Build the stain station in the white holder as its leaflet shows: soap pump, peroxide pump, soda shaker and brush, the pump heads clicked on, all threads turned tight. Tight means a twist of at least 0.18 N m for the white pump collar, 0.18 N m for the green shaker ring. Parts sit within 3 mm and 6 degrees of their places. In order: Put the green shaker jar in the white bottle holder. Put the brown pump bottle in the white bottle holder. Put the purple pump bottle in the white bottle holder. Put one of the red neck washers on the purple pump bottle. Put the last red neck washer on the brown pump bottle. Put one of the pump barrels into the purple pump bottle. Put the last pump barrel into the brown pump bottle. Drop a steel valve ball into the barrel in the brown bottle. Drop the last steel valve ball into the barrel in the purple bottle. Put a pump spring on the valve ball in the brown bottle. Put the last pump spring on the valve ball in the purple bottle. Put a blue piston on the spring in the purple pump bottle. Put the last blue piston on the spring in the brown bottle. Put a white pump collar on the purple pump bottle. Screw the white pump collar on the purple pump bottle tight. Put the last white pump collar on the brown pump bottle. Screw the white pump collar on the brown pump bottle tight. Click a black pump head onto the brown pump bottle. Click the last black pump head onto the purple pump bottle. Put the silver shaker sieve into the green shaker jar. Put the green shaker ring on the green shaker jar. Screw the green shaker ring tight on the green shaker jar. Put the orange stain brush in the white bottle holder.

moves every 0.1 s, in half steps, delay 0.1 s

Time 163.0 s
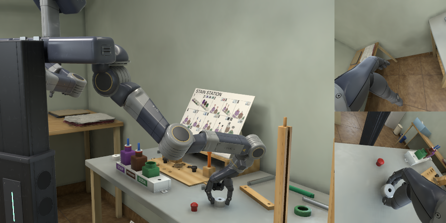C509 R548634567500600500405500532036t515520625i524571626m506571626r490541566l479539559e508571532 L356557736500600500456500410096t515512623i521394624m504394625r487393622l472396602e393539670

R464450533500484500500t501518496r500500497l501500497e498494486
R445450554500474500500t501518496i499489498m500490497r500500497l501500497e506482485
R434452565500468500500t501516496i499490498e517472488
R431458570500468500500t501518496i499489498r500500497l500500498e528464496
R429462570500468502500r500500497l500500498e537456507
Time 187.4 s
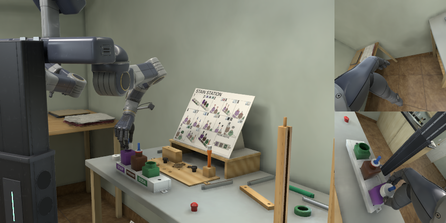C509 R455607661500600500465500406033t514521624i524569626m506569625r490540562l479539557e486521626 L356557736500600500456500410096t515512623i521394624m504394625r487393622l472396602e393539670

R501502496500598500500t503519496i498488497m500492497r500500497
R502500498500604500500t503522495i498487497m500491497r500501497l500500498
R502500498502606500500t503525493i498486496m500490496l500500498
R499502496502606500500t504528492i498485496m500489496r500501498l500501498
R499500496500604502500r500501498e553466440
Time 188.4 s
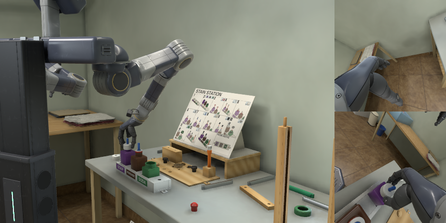C509 R455607661500600500422500563033t514521624i524569626m506568625r490542557l478541551e510501603 L356557736500600500456500410096t515512623i521394624m504394625r487393622l472396602e393539670

Rt504525493m500490496
Rt504520495i499488497m500492497
Rt504523494i498486496m500491497
Rt503521495i498488497m500492497
Rt501509499i499495499m500496499
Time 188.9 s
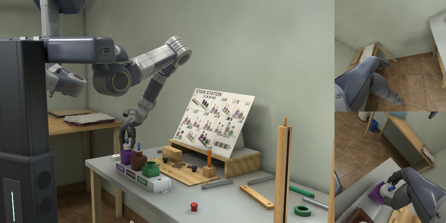C509 R455607661500600500424500565033t515521624i524569626m506568625r490543556l478542551e510501603 L356557736500600500456500410096t515512623i521394624m504394625r487393622l472396602e393539670

R497500496500498500500t500499500i500501500m500501500
Rt500498500i500502500m500502500
Rt500498500i500503500m500503500
R500500498500466500500t500497500i500504500m500504500
R500498498500424500500t500494500i500508500m500508500r500498503l500499503
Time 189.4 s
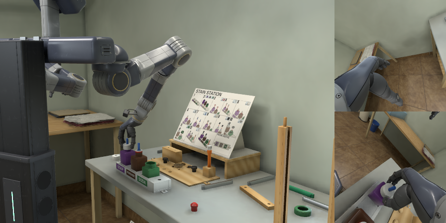C509 R455607661500600499421501562039t515518624i524572626m506571625r490543556l478542551e510501603 L356557736500600500456500410096t515512623i521394624m504394625r487393622l472396602e393539670

R502498498500402500500t500496500i500506500r500499503
R502500498500396500500t500499500r500498507l501498506
R499500496500394500500m501501500r500500504l500499503
R499498496500394500500r500499502
R497498496498394500500r500500502l500500502
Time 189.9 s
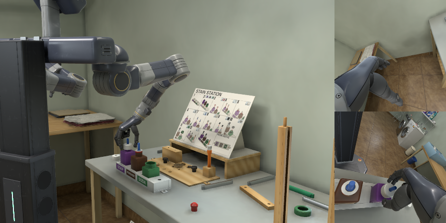C509 R455607661500600501407500464049t515515624i524579626m506578625r490541562l478540556e506519613 L356557736500600500456500410096t515512623i521394624m504394625r487393622l472396602e393539670

R497498496498398500500
R499498496500430500500r500500502
R499498496500472498500r500500502l501500502
hold
hold
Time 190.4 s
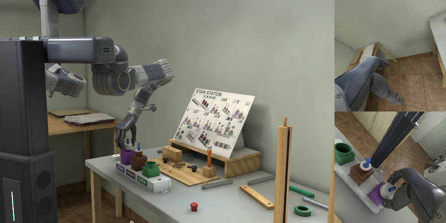C509 R455607661500600500436500423049t515515624i524579626m507578625r490541565l478540559e495522621 L356557736500600500456500410096t515512623i521394624m504394625r487393622l472396602e393539670

Rr500499501l500499501
hold
Rt500505500i500494500m500495500
hold
Rt500505500i500493500m500495500
Rt500505500i500493500m500495500
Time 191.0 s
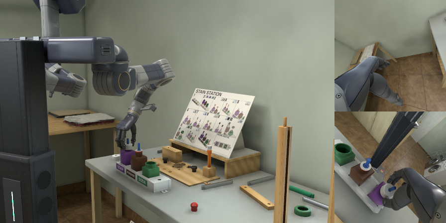C509 R455607661500600500436500423040t515518625i524573626m507574625r490540566l478539560e495522621 L356557736500600500456500410096t515512623i521394624m504394625r487393622l472396602e393539670

Ri500493500m500495500
Rt500499500i500498499m500495500
Rt501504499i500496499m500499500
Rt501515497i499492498m499496498r500500498l501501498
Rt502525494i498488497m499492497r500500497
